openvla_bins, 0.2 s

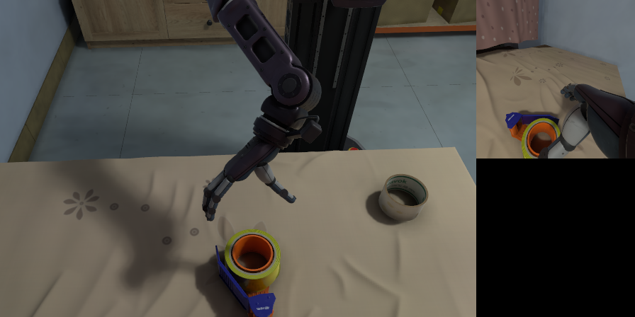R 21 83 645, 15 94 31, -98 19 -11, 81, tips 13 -26 94, 18 105 94, 3 106 95, -11 106 92, -25 101 75. Camera 696, -1 -67 -75

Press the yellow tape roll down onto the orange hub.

129 139 134 138 124 131 255 128 135 133 128 119 134 128 119 134 128 118 134 129 119 136
